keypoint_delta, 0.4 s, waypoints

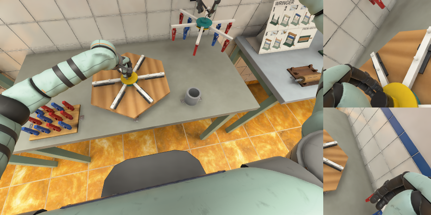R 157 234 511, 0 100 0, -71 0 70, 26, tips 13 20 105, 18 59 105, 3 59 105. L -151 463 431, 0 100 -1, -16 -1 -99, 35, tips 13 -15 104, 18 -63 105, 3 -64 105. Base. Camera 586, 2 88 47, 100 -2 0

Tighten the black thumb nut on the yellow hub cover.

R500500500497500503504500497t500500500i500500500m500500500 L501499503542500518456499485t500500500i500502500m500501500 B500500500
